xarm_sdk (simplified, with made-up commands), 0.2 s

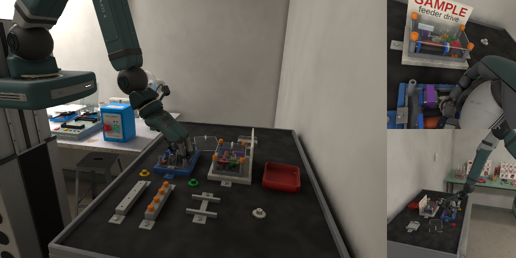R 542 -71 19, 11 27 -96, 82 -56 -7, 3, tips 18 34 105, 18 61 108, 6 43 74. Base. Camera 711 -655 315, -21 92 -33, 97 23 1
arm.set_servo_cartesian([542.2, -70.7, 18.8, -175.9, -16.5, 54.5])
arm.set_gripper_position(24)
arm.move_thumb(17.9, 34.3, 105.4)
arm.move_index(18.0, 61.0, 107.6)
arm.move_middle(6.0, 43.1, 74.1)
base.move(0.0, 0.0, 0.0)

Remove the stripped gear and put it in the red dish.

arm.set_servo_cartesian([541.5, -70.8, 16.7, -176.0, -16.3, 54.5])
arm.set_gripper_position(4)
arm.move_thumb(17.9, 37.2, 106.5)
arm.move_index(19.0, 56.0, 107.6)
arm.move_middle(5.9, 43.5, 74.7)
